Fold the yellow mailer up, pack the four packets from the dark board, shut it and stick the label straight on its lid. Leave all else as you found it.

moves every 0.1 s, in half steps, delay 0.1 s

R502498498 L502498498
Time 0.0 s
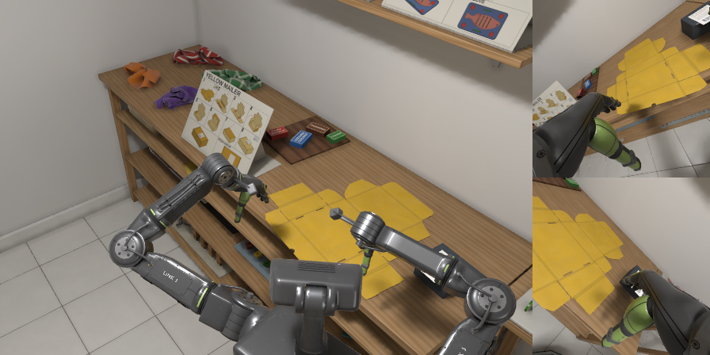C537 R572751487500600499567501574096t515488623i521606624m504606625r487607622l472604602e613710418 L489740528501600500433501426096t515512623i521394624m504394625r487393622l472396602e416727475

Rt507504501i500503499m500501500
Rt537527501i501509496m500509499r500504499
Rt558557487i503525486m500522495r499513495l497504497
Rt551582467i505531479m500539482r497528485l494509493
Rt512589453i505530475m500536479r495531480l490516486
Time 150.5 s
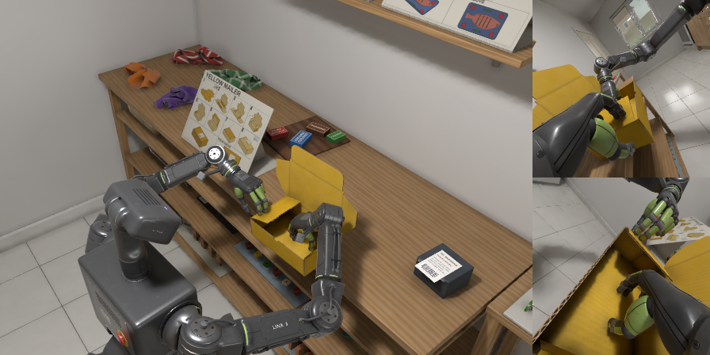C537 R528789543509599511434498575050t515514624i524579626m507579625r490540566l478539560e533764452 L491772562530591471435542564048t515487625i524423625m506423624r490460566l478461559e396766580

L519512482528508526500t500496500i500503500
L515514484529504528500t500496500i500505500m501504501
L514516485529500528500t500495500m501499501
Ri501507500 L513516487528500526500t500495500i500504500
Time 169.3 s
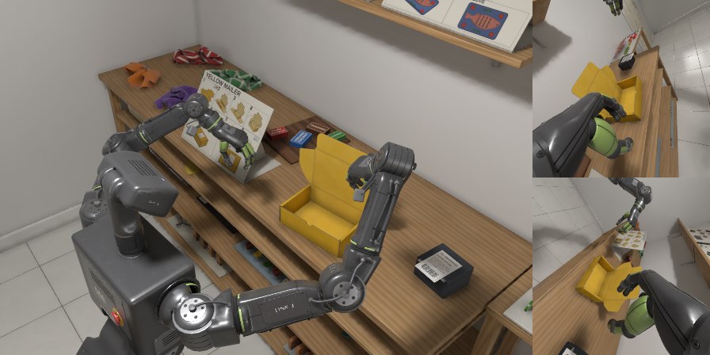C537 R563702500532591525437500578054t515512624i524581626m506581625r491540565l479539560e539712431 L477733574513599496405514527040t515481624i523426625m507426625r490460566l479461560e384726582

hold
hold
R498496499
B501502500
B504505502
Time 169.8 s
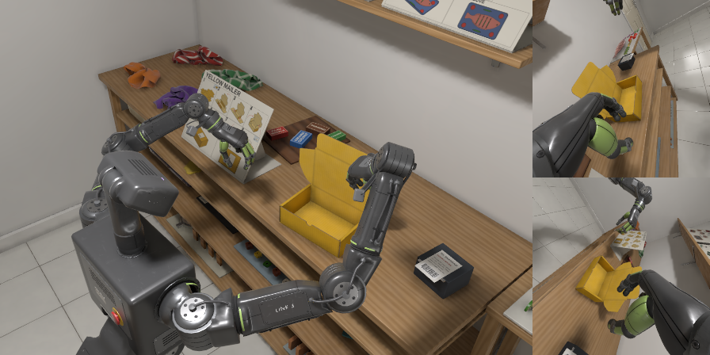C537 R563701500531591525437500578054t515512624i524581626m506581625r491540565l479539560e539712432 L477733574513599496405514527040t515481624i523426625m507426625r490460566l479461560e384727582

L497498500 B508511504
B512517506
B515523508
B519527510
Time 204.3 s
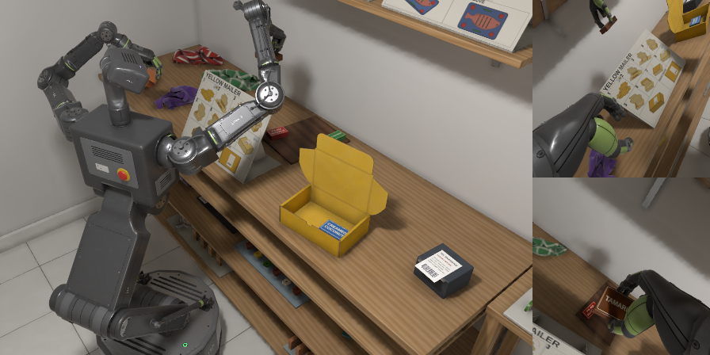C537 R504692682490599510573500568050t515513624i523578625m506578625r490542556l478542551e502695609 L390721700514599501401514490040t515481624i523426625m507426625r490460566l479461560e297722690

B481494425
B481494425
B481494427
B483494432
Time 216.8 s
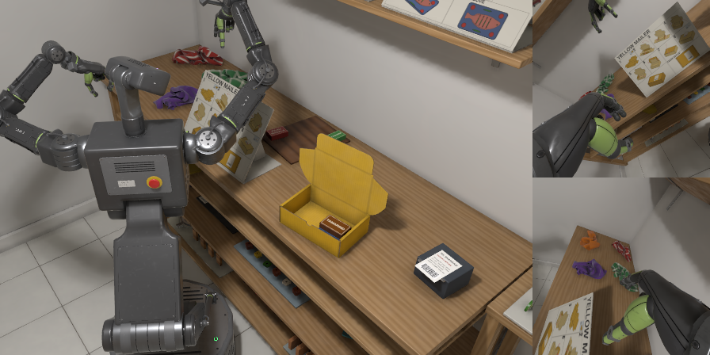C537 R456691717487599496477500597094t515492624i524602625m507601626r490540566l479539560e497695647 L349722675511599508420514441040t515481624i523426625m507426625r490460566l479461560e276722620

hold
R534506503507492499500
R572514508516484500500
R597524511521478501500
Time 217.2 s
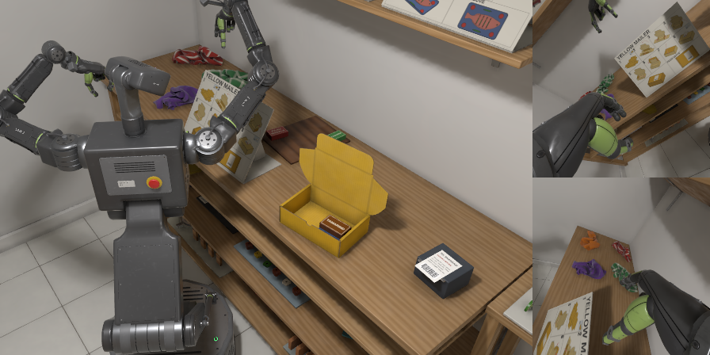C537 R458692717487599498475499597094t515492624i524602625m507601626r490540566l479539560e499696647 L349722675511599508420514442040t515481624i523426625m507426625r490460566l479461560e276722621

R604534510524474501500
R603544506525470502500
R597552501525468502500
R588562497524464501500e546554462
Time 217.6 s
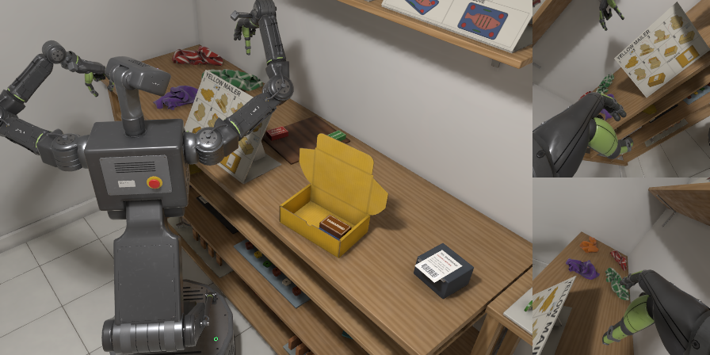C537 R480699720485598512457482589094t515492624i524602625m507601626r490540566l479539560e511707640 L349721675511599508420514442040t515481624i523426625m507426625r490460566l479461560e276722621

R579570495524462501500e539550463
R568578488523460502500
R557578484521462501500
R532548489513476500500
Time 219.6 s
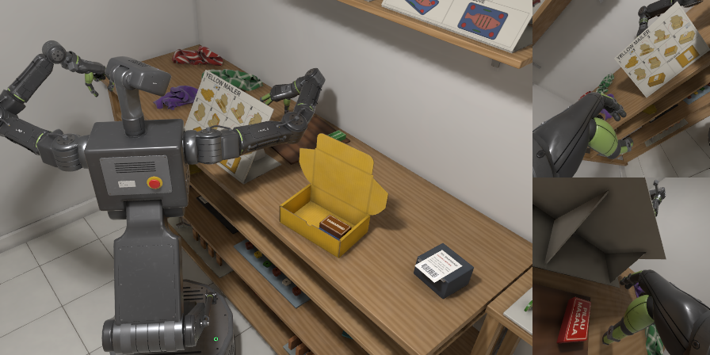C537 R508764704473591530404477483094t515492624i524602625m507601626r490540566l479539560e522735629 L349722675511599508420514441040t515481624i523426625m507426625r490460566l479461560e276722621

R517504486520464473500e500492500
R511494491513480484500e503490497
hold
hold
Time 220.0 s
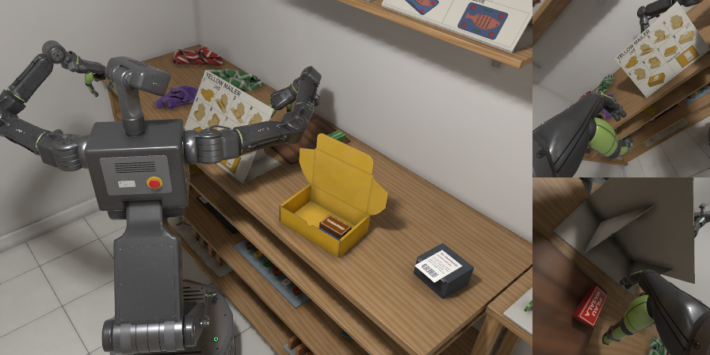C537 R511767701482591537410500456094t515492624i524602625m507601626r490540566l479539560e523734628 L349721675511599508420514442040t515481624i523426625m507426625r490460566l479461560e276722621

hold
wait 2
R497496500
hold
hold
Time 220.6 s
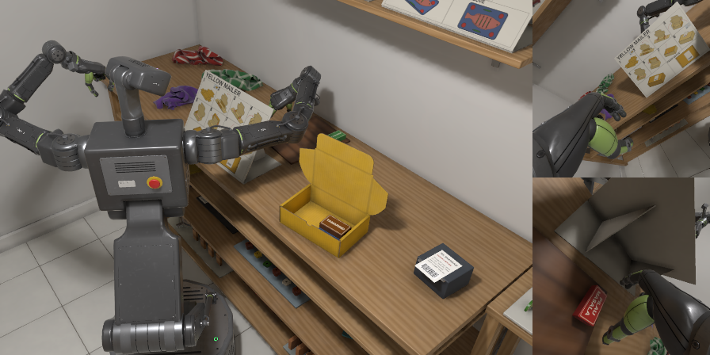C537 R511767702482591537410500457094t515492624i524602625m507601626r490540566l479539560e522734628 L349721675511599508420514442040t515481624i523426625m507426625r490460566l479461560e276722621

hold
R498528494t500499500i500501500m500502500
R498558491500502500500
R499568493500504500500t500499500i500501500
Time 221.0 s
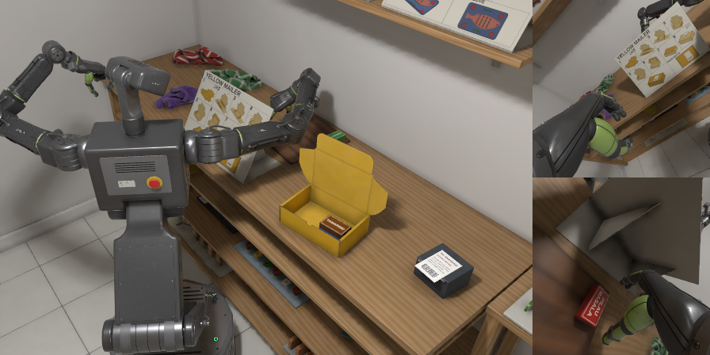C537 R511772701482591537410500457096t515492624i524603625m507602626r490540566l479539560e523735628 L349721675511599508420514442040t515481624i523426625m507426625r490460566l479461560e276722621

R501562494t500502500i500498500
R499550496t500506502m500498500
R499534498t500501500i500498500
R499516498t500506501i500499501m500497500
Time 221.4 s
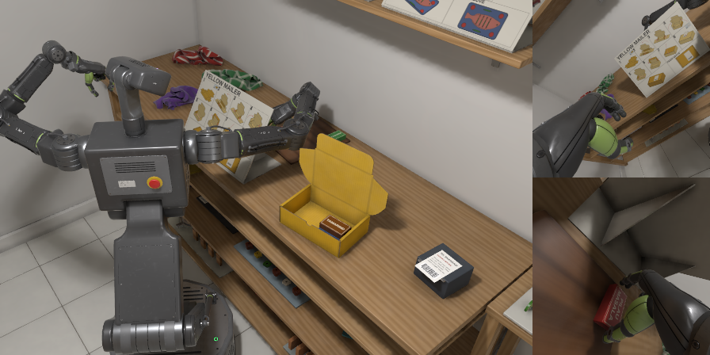C537 R511785701482591537409500458092t515495625i524600626m507602626r490540566l479539560e523740625 L349721675511599508420514442040t515481624i523426625m507426625r490460566l479461560e276722621

Rt500498500i500499500m500499500
Ri500500499
Rt500503499i500496499m500495499
Rt500510500i500489500m500489500
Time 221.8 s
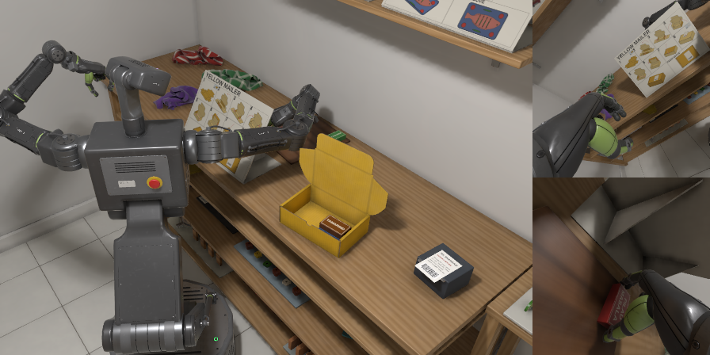C537 R511786700483591537409500458089t515495625i524599625m507599625r490540566l479539560e523740625 L349721675511599508420514442040t515481624i523426625m507426625r490460566l479461560e276722621

Ri500487501m500488500
Rt500509499i500494500m500490500
Rt500503500i500501500m499500500
Rt500512501i500498500m500499500r500500498l500501498
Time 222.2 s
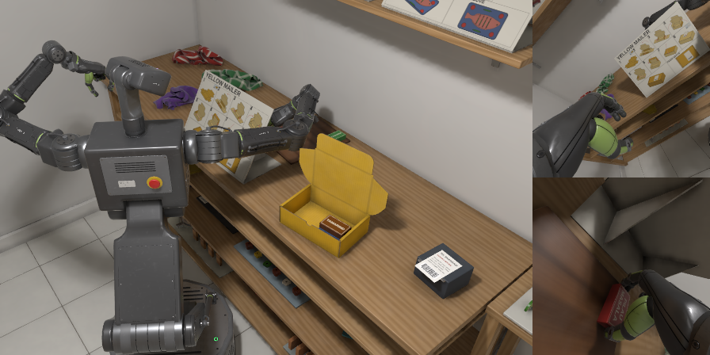C537 R511786700483591537409500458077t515500624i524591625m507591625r490540566l479539560e523740625 L349721675511599508420514442040t515481624i523426625m507426625r490460566l479461560e276722621

Rt500518501i500494500m500495499r500500497l501500497
Rt500518501i499491501m500492500
Rt501518500i499489500m500489499r500500497l501501497
Rr500500497l501501497
hold
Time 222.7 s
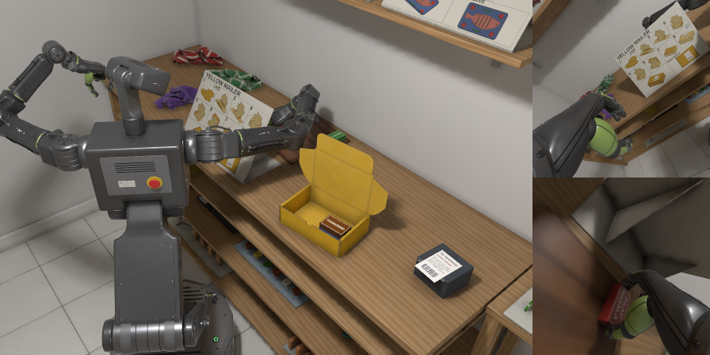C537 R511786700483591537409500458074t515502625i524591625m507592625r490540562l479540555e523740625 L349721675511599508420514442040t515481624i523426625m507426625r490460566l479461560e276722621

Rr500500497l500500498
hold
R499496498r500501497l500500498
R499486498
R499470498
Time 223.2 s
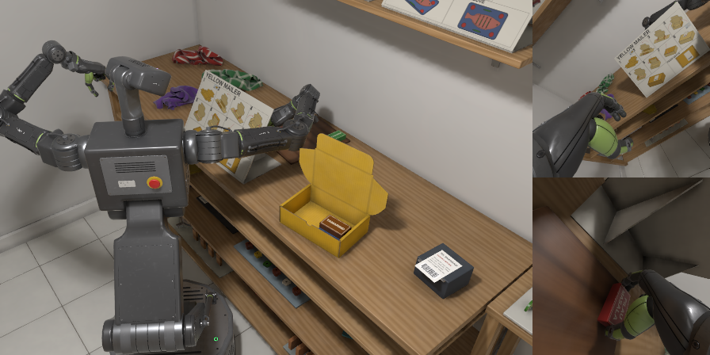C537 R511785701483591537409500458074t515502625i523591625m507592625r491541558l479540552e523740625 L349721675511599508420514442040t515481624i523426625m507426625r490460566l479461560e276722621

R497446497r499501499l500501499
R496426498498502501500
R481426505495512512500
R469436515492524525500t500519500r500501499l500501499e498488507
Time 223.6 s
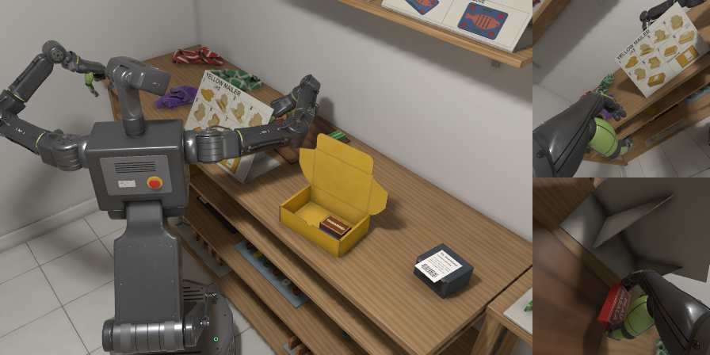C537 R511774701482591537408498460074t515502625i523591625m507592625r490542557l479541552e523738626 L349721675511599508420514442040t515481624i523426625m507426625r490460566l479461560e276722621

R473430527493534532500e498488507
R490416535495538532500e496488511
R505408540497540528500e494482515
R514404543499540521500
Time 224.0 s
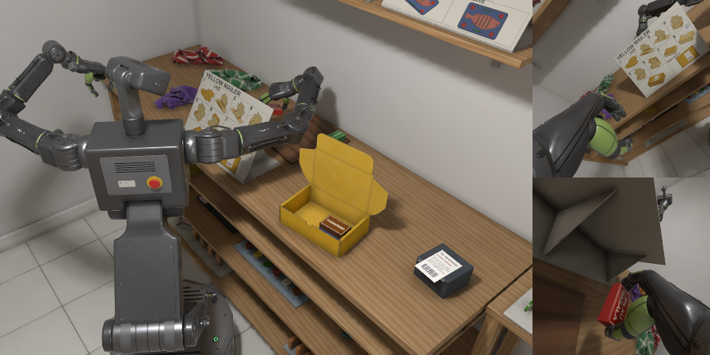C537 R506758708471588538404475485074t515502625i524591625m507592625r490542556l478542551e523735627 L349721675511599508420514442040t515481624i523426625m507426625r490460566l479461560e276722621

R519402542503540516500
R522402542503542510500
R523402541502542506500
R519400539503544503500
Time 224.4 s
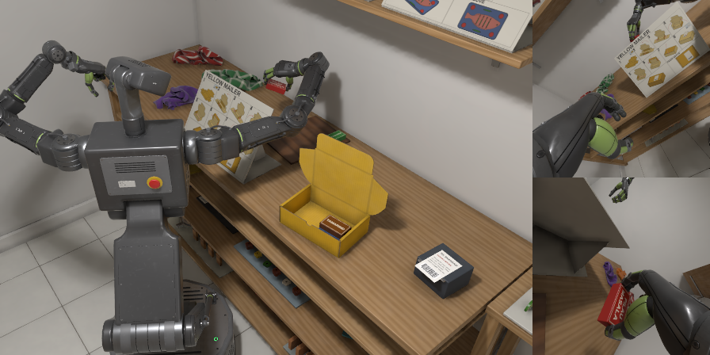C537 R511737718475585547407465514074t515502625i524591625m507592625r490542556l478542551e521729630 L349721675511599508420514441040t515481624i523426625m507426625r490460566l479461560e276722621

R511400535502546499500
R503400532499550496500
R490400526495552491500e495456497
R474404519493554488500
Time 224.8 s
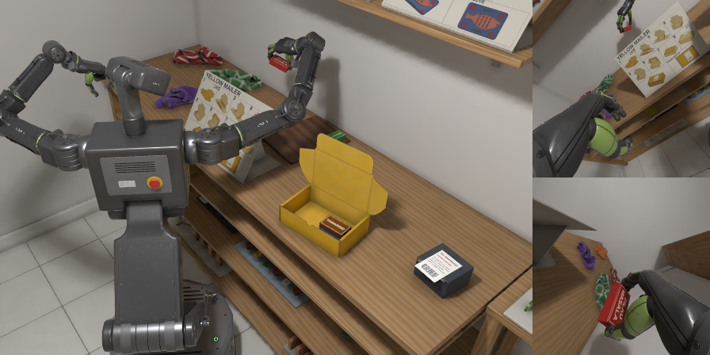C537 R514716726493585552418466546074t515502625i524591625m507592625r490542556l478542551e520722632 L349721675511599508420514442040t515481624i523426625m507426625r490460566l479461560e276722621

R451412509489556486500
R432424499486556486500
R416438489484554487500
R408450480483550488500
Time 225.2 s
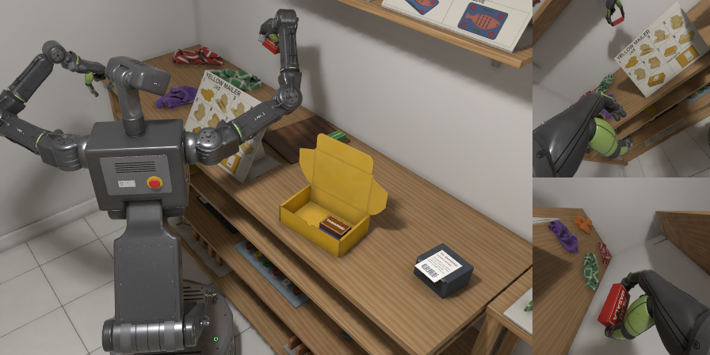C537 R504699727521589540441479578074t515502625i524591625m507592625r490542556l478542551e517711635 L349721675511599508420514442040t515481624i523426625m507426625r490460566l479461560e276722621

R400462473481546490500
R398472470481540492500e441444535
R405482469482534494500e442450530
R420488472485528497500e446460526
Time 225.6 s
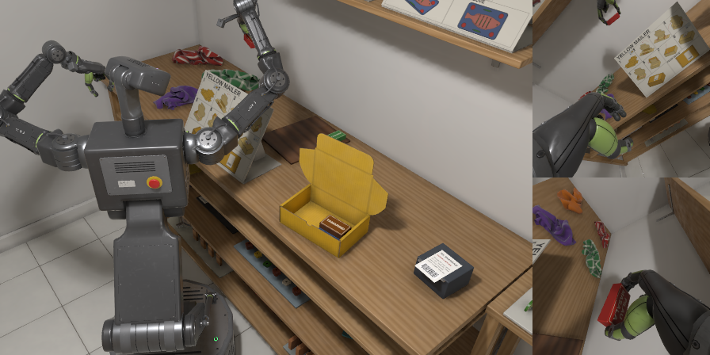C537 R484692721537591518468494594074t515502625i524591625m507592625r490542556l478542551e506699642 L349722675511599508420514442040t515481624i523426625m507426625r490460566l479461560e276722621

R454494481490516498500
hold
hold
hold
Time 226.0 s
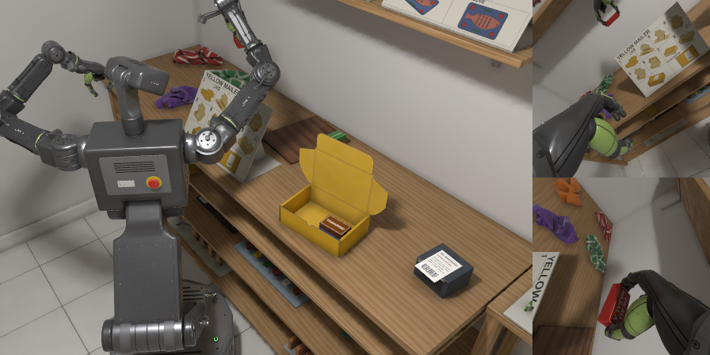C537 R475691718540591509478500597074t515502625i524591625m507592625r490542556l478542551e499694645 L349722675511599508420514442040t515481624i523426625m507426625r490460566l479461560e276722621

hold
R499498498
hold
R499500498
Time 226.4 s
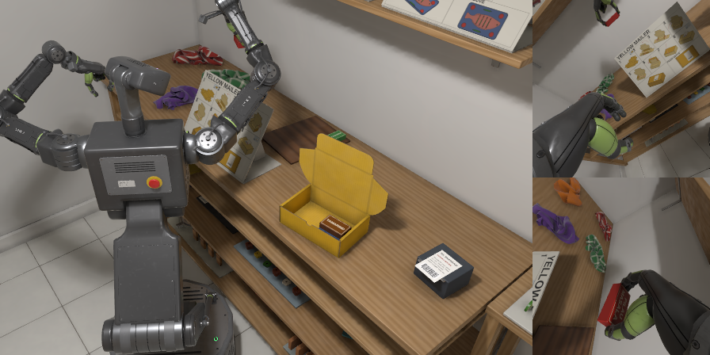C537 R476691718540591509477500597074t515502625i524591625m507592625r490542556l478542551e499694645 L349722675511599508420514442040t515481624i523426625m507426625r490460566l479461560e276722621

hold
hold
hold
B500500498
B500502491
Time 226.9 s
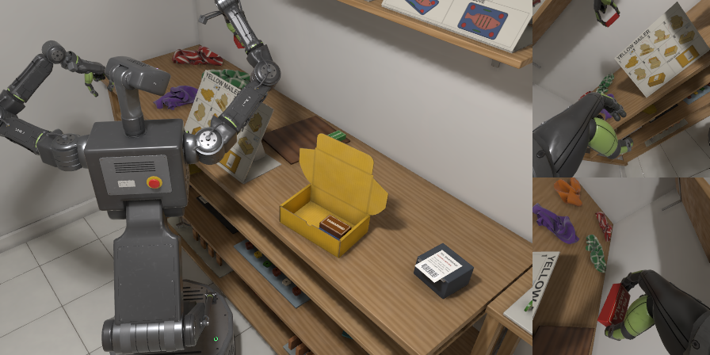C537 R475692718540591509477500597074t515502625i524591625m507592625r490542556l478542551e499694645 L349722675511599508420514442040t515481624i523426625m507426625r490460566l479461560e276722621

B499504482
B498506472
B498508462
B498510453
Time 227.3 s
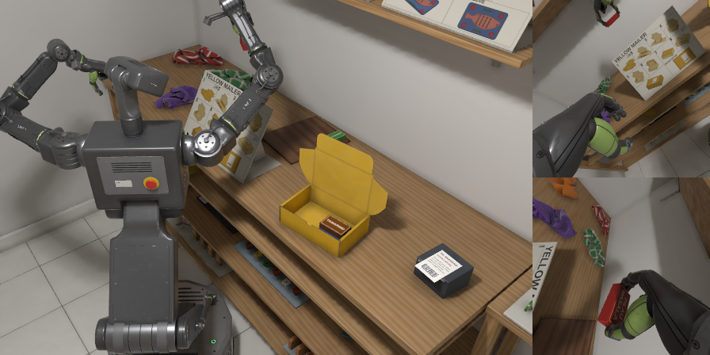C537 R483692713540591507484500599074t515502625i524591625m507592625r490542556l478542551e501694640 L354722677512599507416514447040t515481624i523426625m507426625r490460566l479461560e277722626

B498511446
B498512439
B498514433
B498515428
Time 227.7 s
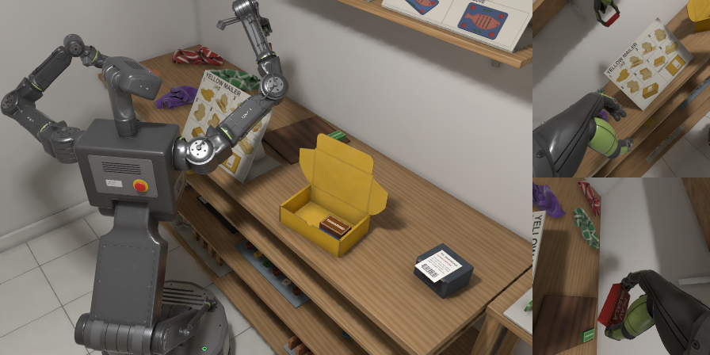C537 R503692693541591499503500600074t515502625i524591625m507592625r490542556l478542551e506694616 L369722683513599505408514464040t515481624i523426625m507426625r490460566l479461560e284722650

B498516424
B497516421
B497516419
B497516419
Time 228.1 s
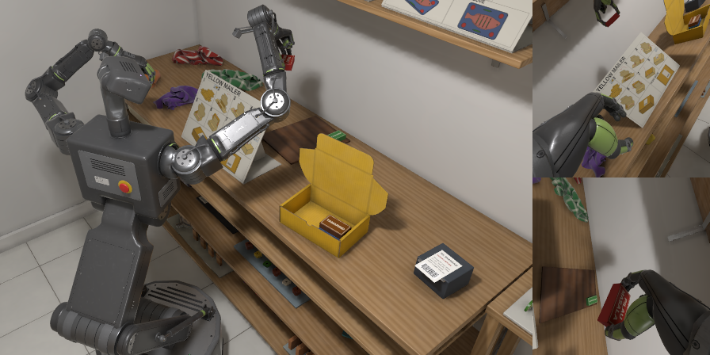C537 R520692664539591489527500596074t515502625i524591625m507592625r490542556l478542551e506694588 L388722686514599502402514487040t515481624i523426625m507426625r490460566l479461560e298722674

B497517420
B497516423
B498515426
B498515430
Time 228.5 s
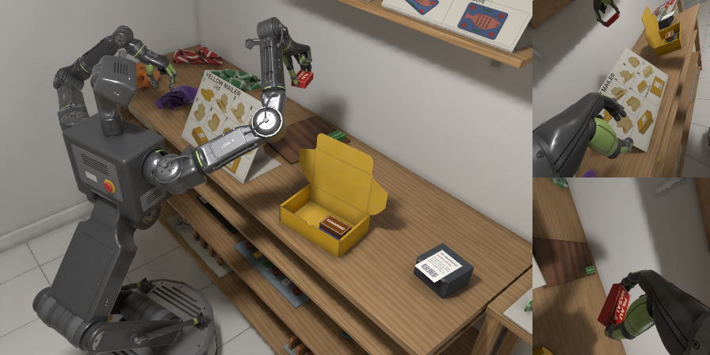C537 R531692632536591480549500587074t515502625i524591625m507592625r490542556l478542551e499694562 L407721685514599499401514510040t515481624i523426625m507426625r490460566l479461560e317722694

B498514436
B498512442
B498510450
B498508458
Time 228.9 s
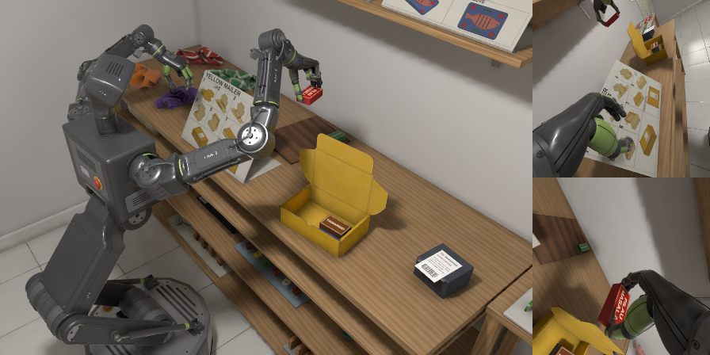C537 R533692609532591475562500578074t515502625i524591625m507592625r490542556l478542551e492694547 L420722681513599496404514526040t515481624i523426625m507426625r490460566l479461560e331722703

B499507467
B499505476
B499503486
hold
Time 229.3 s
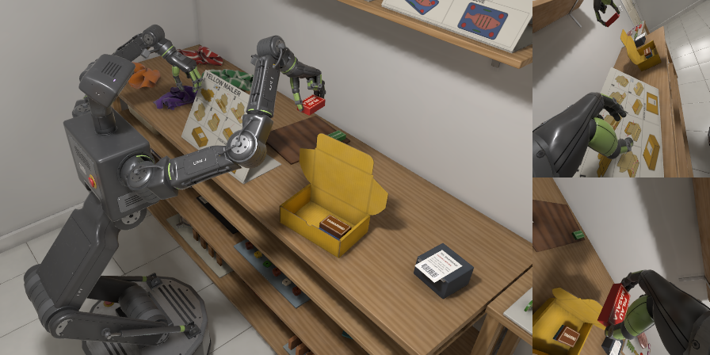C537 R533692596530591472569500572074t515502625i524591625m507592625r490542556l478542551e485694537 L427722678513599495407514535040t515481624i523426625m507426625r490460566l479461560e342722709

hold
hold
R485526472502498498500
R470558445506496495500
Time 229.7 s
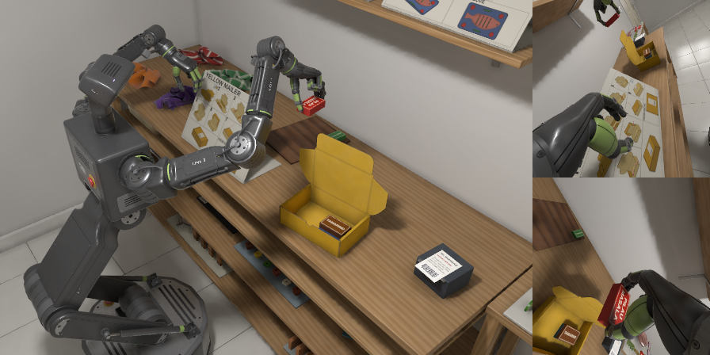C537 R532694594530591472569499573074t515502625i524591625m507592625r490542556l478542551e485696533 L427722678513599495407514535040t515481624i523426625m507426625r490460566l479461560e342722710

R470586427506498495500
R474602426504498498500
R483616436502498500500
R492620447502498500500e470562409
